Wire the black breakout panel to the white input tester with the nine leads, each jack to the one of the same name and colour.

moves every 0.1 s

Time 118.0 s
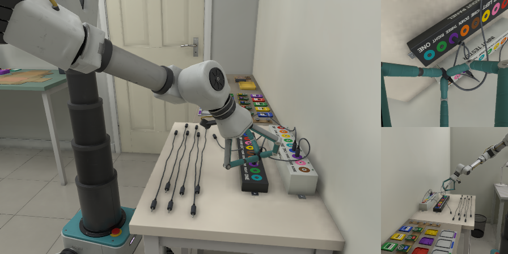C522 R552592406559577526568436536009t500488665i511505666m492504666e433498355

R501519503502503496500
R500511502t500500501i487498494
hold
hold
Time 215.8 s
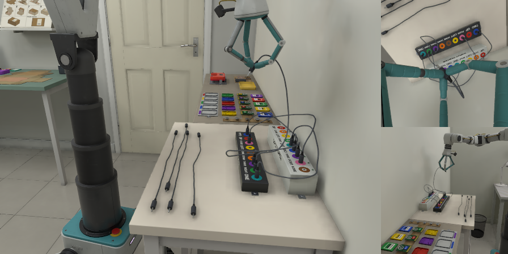C522 R549538432516599504585484550006t500492664i510504668m491503668e468468369

R563491535505522486500
R562501534504522485500t500502499i489496494m511496494
R559518531503522485500t500503499i488495493m512495493
R553534526502522485500t500504498i487495492m513495492e519528535
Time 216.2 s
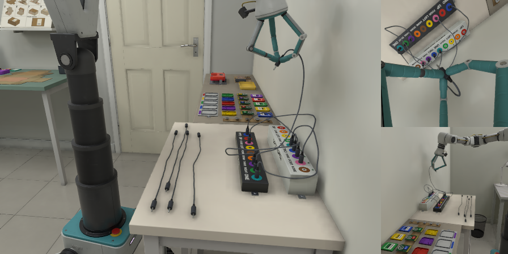C522 R569537442530595503591470528006t500492664i510504668m491503668e477471380

R543549519501523484500t500505498e513536531
R533560513501522484500e506541526
R523569507500520485500t500504499i486494492m514494492
R516573504499517487500t500503500
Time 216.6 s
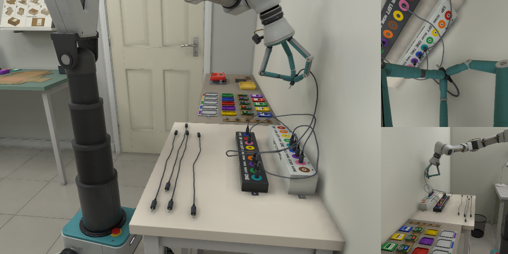C522 R583554446544590495590456506005t500494663i510504668m491503668e481482390

R512574502499511491500
R509572501e496541524
R507565500e497533522
R506558499t500501500i487495492m512496492e497527520
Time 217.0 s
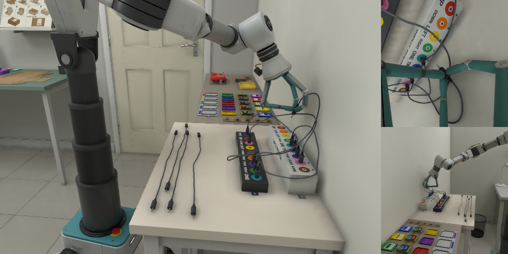C522 R587576446550586490586450497005t500494663i510504669m491503668e480496397

R504547500t500500501i489496493m511497493e497522518
R502536500t500502501i489496494m511496494e498518514
R500522501
Rt500502500
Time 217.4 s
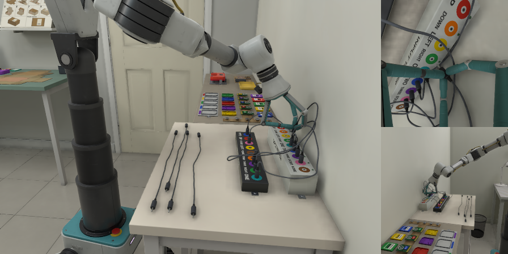C522 R588589445550586490586449498005t500494664i510504669m491503669e479502402

hold
hold
hold
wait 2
R498498501502502499500
